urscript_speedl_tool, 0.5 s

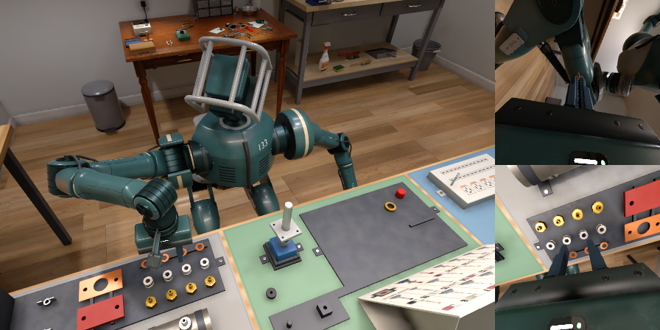R -181 636 370, -5 100 -1, -96 -5 -28, 36. L 284 1067 865, -100 1 -8, -1 -100 1, 1. Base. Camera 1539, 0 68 74, 100 0 0

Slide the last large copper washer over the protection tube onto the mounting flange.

speedl(in_tool([0.000, 0.000, 0.000, 0.00, 0.00, 0.00]), a=5) # right
rq_move(173) # right
speedl(in_tool([-0.010, 0.007, -0.008, 0.00, 0.00, 0.00]), a=5) # left
rq_move(255) # left
set_base([0.000, 0.000, 0.000])
